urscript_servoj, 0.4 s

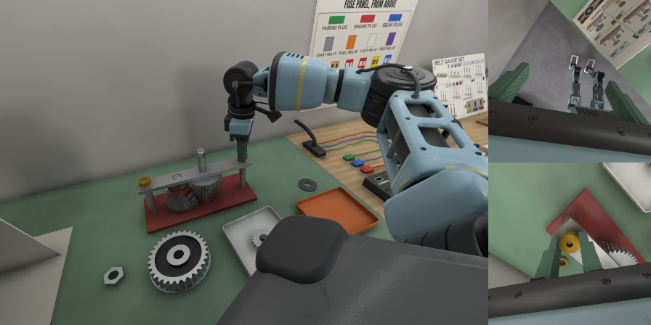R joints 142 73 -117 92 -83 89 -11, 476 -501 135, 0 0 -100, -47 88 -1, 27. L joints 5 144 44 95 141 -94 37, 425 260 398, 0 0 -100, 0 -100 0, 110. Torso joints 427. Base. Head -54 36. Camera 155 -71 492, 48 -65 -58, -81 -59 0
servoj([2.4733, 1.2722, -2.0443, 1.6061, -1.4416, 1.5484, -0.1927]) # right
rq_move(193) # right
servoj([0.0873, 2.5158, 0.7610, 1.6523, 2.4582, -1.6491, 0.6513]) # left
rq_move(0) # left
set_torso([0.427])
set_base([0.000, 0.000, 0.0000])
set_head([-0.9371, 0.6235])

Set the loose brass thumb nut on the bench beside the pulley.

servoj([2.4464, 1.2728, -2.0122, 1.6040, -1.4485, 1.5561, -1.0281]) # right
rq_move(255) # right
servoj([0.0850, 2.5150, 0.7598, 1.6536, 2.4572, -1.6469, 0.6510]) # left
set_torso([0.428])
set_head([-0.9356, 0.6238])
